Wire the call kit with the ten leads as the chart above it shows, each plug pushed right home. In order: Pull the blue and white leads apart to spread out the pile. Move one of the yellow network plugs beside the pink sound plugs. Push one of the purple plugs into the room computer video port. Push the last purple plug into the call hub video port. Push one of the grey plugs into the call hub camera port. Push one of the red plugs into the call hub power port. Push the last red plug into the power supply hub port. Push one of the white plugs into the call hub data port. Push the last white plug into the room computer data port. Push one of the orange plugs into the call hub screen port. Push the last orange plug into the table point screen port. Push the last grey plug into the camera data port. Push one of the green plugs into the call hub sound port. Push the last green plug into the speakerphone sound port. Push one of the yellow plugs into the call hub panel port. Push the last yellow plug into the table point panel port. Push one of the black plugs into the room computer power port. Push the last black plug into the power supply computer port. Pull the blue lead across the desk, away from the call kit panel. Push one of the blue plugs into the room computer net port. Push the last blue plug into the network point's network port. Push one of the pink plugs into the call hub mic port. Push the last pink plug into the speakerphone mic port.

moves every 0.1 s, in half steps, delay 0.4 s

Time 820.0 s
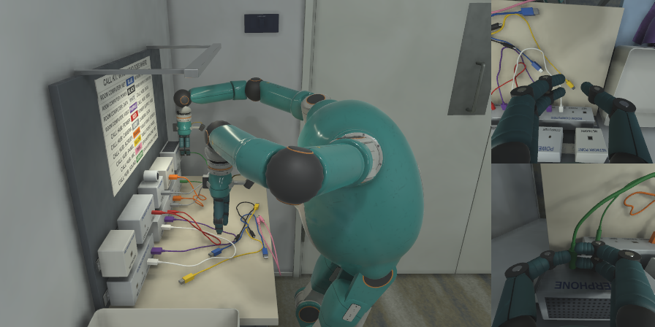C522 R434637617500600500508500400004t500489628i512510630m488509630e507574636 L480624457497600500500500400023t500520645i512480646m488481647e516561391

R494500500
R502500500
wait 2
R500500498t500516488i500486491m500486491
Ri500485491m500485491
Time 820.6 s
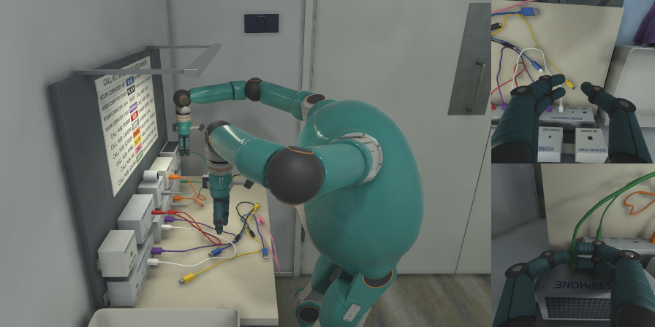C522 R434637617499600500508500400004t500489628i512510630m488509630e507574636 L480624457497600500500500400023t500520645i512480646m488481647e516561391

Rt500513491i500489493m500489493
Rt500505497i500496498m500496498
Rt500499500i500501500m500501500
Rt500498500i500502500m500502500
Rt500497500i500503500m500503500
Rt500496500i500504500m500504500
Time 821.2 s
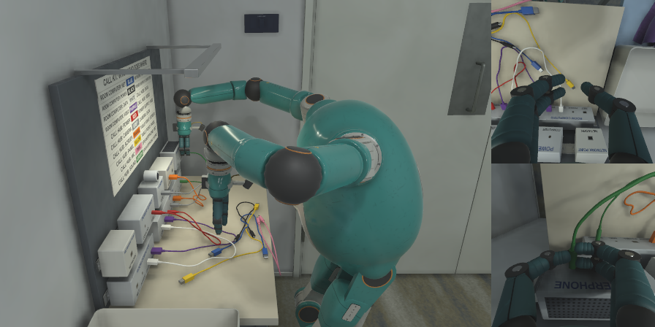C522 R435637617499600500507500400004t500489628i512510630m488509630e507574637 L480624457497600500500500400023t500520645i512480646m488481647e516561391

Rt500495500i500505500m500505500
hold
Rt500499500
Rt500500501
hold
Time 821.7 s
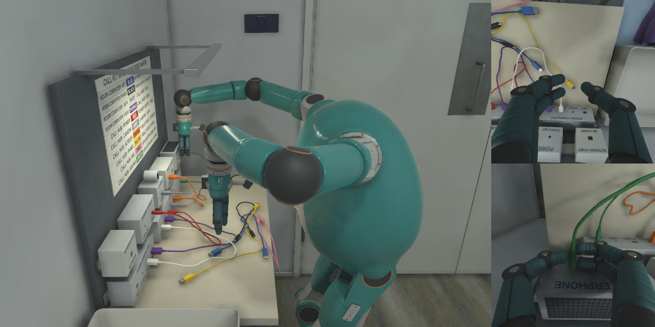C522 R435637617499600500507500400011t500485629i512513630m488513630e507574637 L480624457497600500500500400023t500520645i512480646m488481647e516561391

hold
R514472498500502500500
R532444494
R556438480500504502500
R576452465
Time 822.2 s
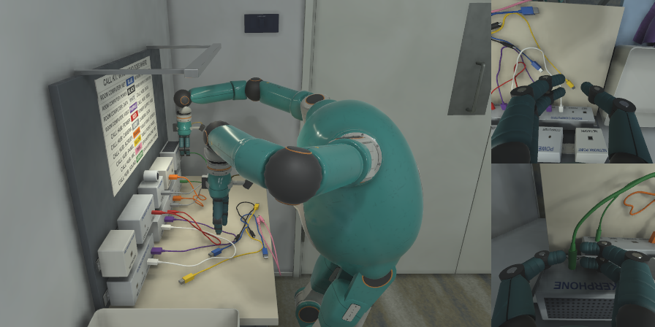C522 R435637617499600500507500400018t500482629i512517630m488517630e507574637 L480624457497600500500500400023t500520645i512480646m488481647e516561391

R584464455500504500500
R586474449500504498500e546472522
R581484439500504498500e536478516
R577492429498504500500e522486508
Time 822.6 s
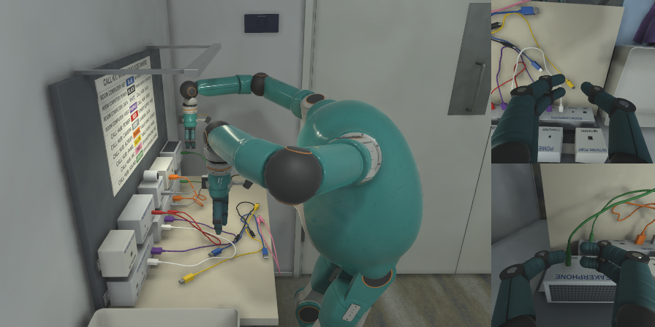C522 R443627614498600500505500400018t500482630i512517630m488517630e512569640 L480624457497600500500500400023t500520645i512480646m488481647e516561391

R573498425498504500500e512492504
R569498425500504500500e502488498
R563500431500504498500
R552500444
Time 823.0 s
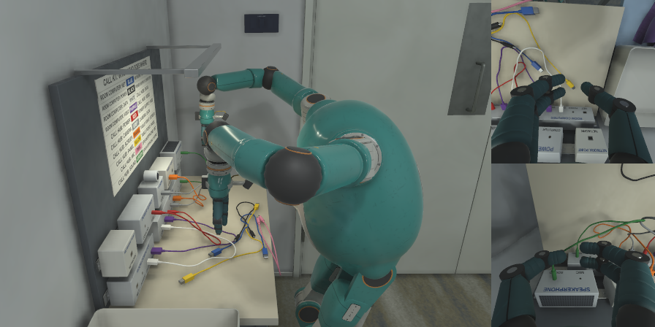C522 R461622602497600501503501400018t500482630i512517630m488517630e522564645 L480624457498600500500500400023t500520645i512480646m488481647e516561391

R530502468498502498500
R510500490
hold
hold
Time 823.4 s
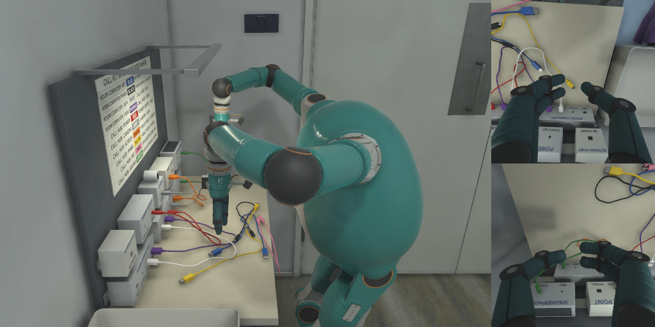C522 R475622587497600501500501400018t500482630i512517630m488517630e524561645 L480624457497600500500500400023t500520645i512480646m488481647e516561391

Ri500501501m500501501
Rt500494507i500507507m500507507
Rt500478516i500524516m500524516
Rt500459516i500543516m500543516
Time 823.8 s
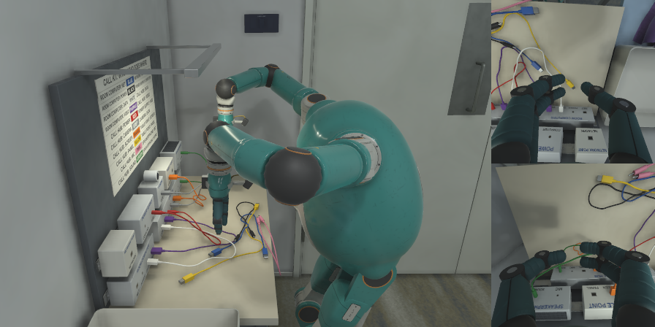C522 R478622585497600501499501400018t500482630i512517630m488517630e523561645 L480624457497600500500500400023t500520645i512480646m488481647e516561391

Rt500454509i500547508m500547508
Rt500466500
Rt500482497i500516497m500516498
hold
hold
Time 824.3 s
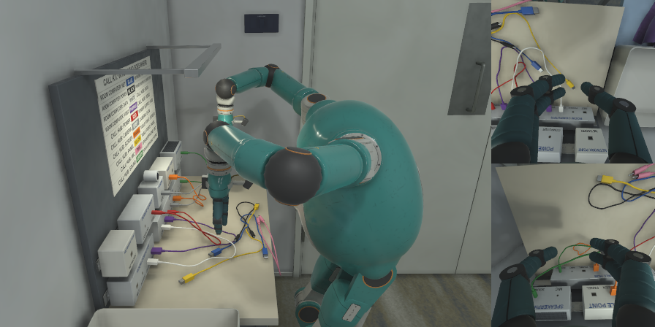C522 R478622585497600501499501400064t500460645i512541647m488540646e523561645 L480624457497600500500500400023t500520645i512480646m488481647e516561391

Rt500504500i500496500m500496500
Rt500513500i500487500m500488500
Ri500488500
Rt500510499i500489499m500490499
